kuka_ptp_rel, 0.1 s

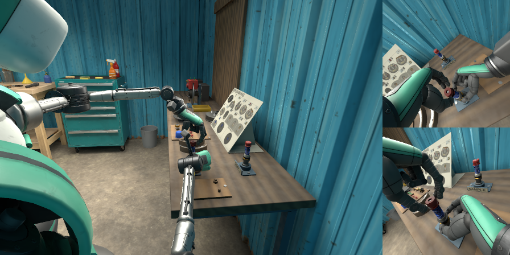R joints 48 2 -46 77 12 -39 88, 639 153 58, 21 82 -53, 97 -25 0, 14, tips 15 27 124, 15 67 125, 6 45 63, -10 43 56, -22 42 50. L joints 98 44 -85 80 90 -56 -2, 641 159 134, -1 0 -100, -79 62 1, 28, tips 15 -26 124, 23 -68 125, 7 -69 125, -10 -41 59, -22 -42 53. Torso joints 207. Camera 124 -395 475, 63 69 -35, 74 -67 2

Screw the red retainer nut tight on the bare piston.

R: PTP_REL {A1 -0.01, A2 -0.03, A3 -0.01, A4 -0.08, A5 -0.01, A6 0.05, A7 0.00}
R: GRIP(0.0)
L: PTP_REL {A1 1.45, A2 -0.41, A3 -2.11, A4 2.48, A5 -6.91, A6 -1.99, A7 14.33}
L: GRIP(29.3)
